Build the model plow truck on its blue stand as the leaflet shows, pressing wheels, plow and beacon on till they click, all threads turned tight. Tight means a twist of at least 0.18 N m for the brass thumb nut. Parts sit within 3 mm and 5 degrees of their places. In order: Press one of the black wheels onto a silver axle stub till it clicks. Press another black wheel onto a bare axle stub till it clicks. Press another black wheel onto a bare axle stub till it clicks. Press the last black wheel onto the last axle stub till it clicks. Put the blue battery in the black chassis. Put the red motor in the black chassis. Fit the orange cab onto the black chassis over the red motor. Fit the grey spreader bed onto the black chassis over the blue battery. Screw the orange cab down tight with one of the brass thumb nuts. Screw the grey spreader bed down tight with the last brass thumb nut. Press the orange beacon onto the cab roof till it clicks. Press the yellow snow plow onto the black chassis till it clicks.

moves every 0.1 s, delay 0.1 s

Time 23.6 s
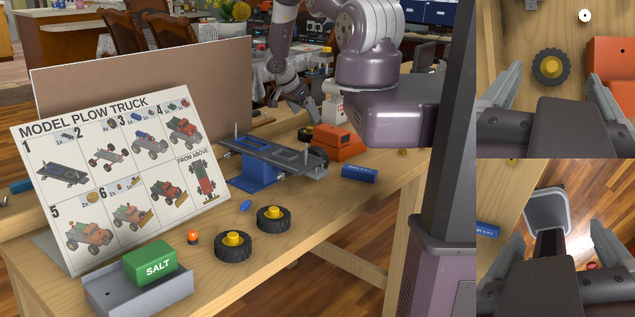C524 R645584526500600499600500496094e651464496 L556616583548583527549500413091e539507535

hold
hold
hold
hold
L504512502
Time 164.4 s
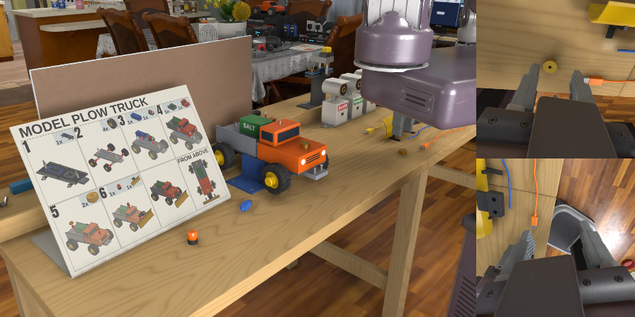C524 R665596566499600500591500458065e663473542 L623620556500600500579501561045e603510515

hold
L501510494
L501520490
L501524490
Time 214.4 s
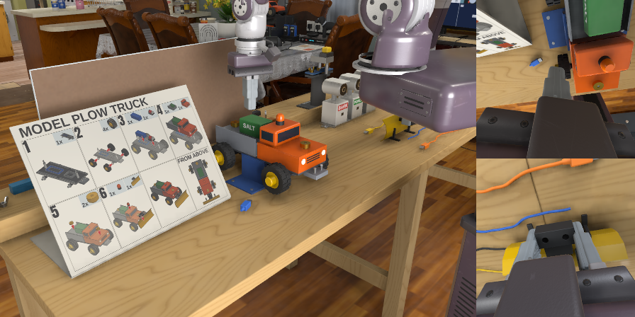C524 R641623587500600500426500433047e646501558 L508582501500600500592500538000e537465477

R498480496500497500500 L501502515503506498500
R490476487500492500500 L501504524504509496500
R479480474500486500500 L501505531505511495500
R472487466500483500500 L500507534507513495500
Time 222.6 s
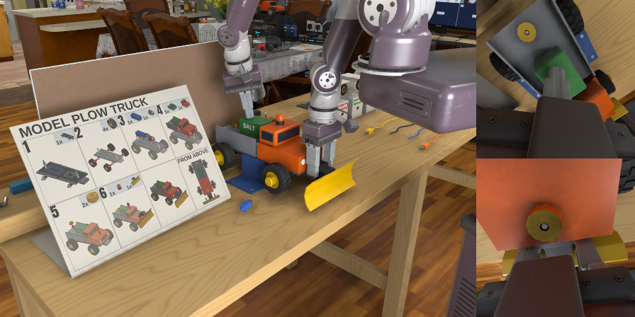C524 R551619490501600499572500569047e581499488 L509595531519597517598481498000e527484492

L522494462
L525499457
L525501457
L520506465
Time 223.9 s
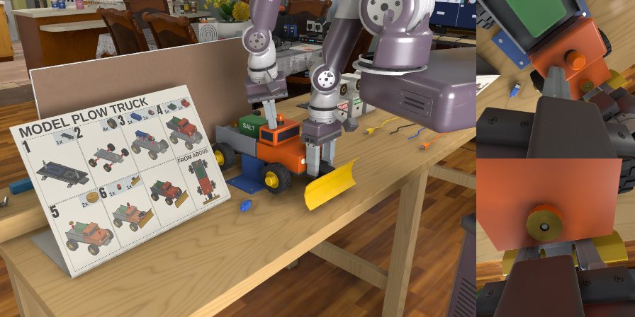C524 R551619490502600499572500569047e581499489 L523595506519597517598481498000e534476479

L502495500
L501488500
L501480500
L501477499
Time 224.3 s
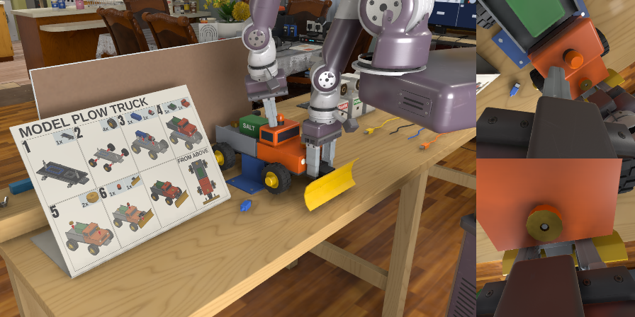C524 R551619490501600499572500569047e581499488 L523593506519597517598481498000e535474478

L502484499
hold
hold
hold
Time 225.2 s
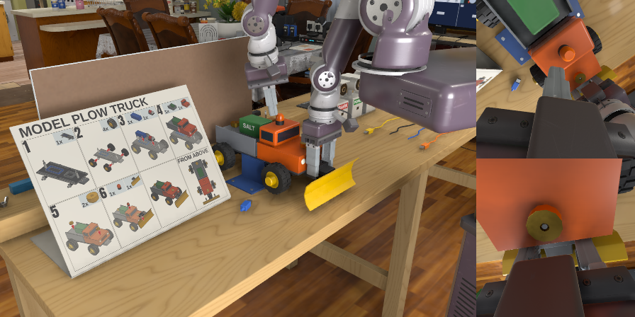C524 R551619490502600499572500569047e581499489 L523586506519597517598481498000e537469476

L501499500
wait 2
R501499500500500499522 L501499500500501500540
L501499500500501500540
L501499500500500500527
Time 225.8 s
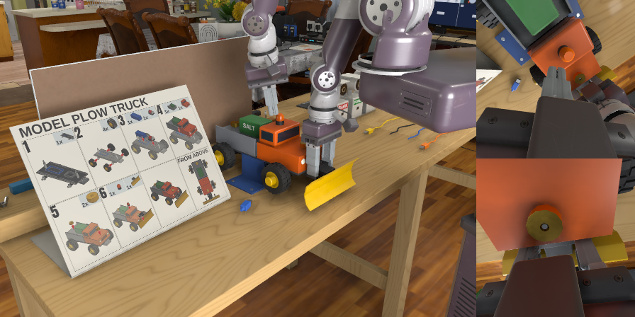C524 R550619490501600499572500569065e581499489 L523586506519597517598481497031e537469476

R502499500
R502492500 L500494497
R502480500 L497484493
R510474506 L492476487
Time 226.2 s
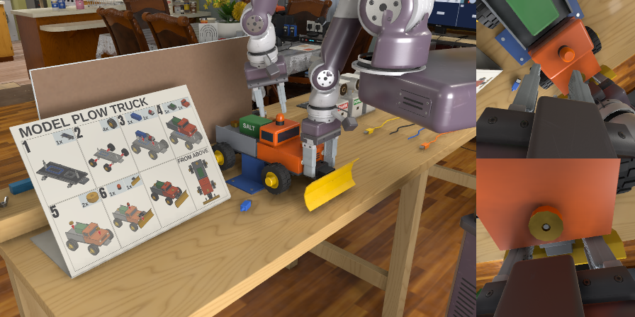C524 R550618490502600499572499569069e581498489 L522585506520597517598481497042e537468476

R523478518 L486474479
R533483528 L481475474
R537486532 L479476473
R538486534 L480479475
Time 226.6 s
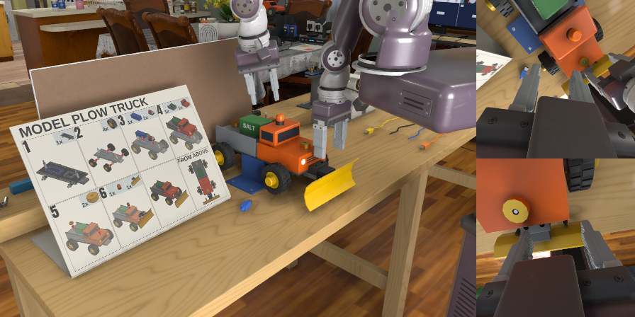C524 R559608497502600499572499569069e586487494 L516575498519596518598481497042e539462468

R538484535 L484484478
R536484533 L490489485
R532487529 L496495493
R522491520
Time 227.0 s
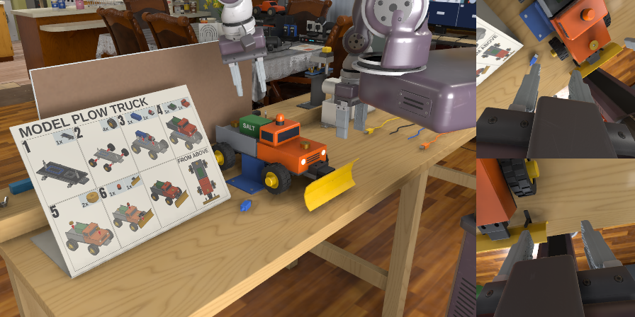C524 R574602512502600498572500569069e594477506 L509568489520596518598481497042e539459462

R510495509
hold
hold
hold
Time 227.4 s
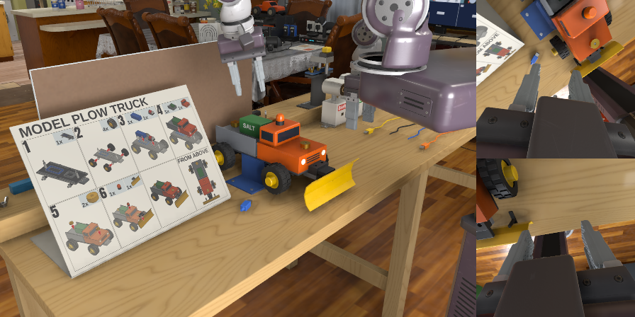C524 R580599517502600499572499569069e598475510 L508568488520597517598481497042e539459462

hold
hold
R503499499 L502499500
R503499499 L502499500
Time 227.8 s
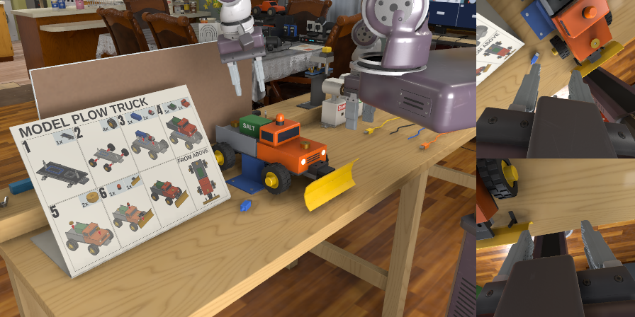C524 R580599517502600499572499569069e598475510 L509568488520597517598481497042e539459462

hold
hold
hold
hold
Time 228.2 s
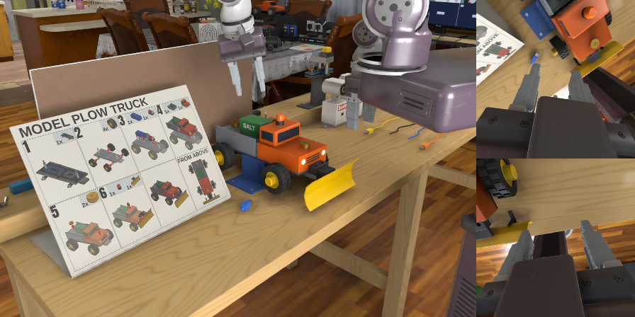C524 R580599517502600499572499569069e598475510 L509568488520597517598481497042e539459462

hold
hold
hold
hold
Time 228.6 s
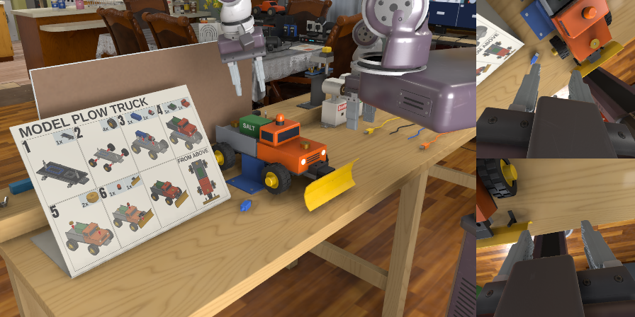C524 R580599517502600499572499569069e598475510 L509568489520597517598481497042e539459462

done
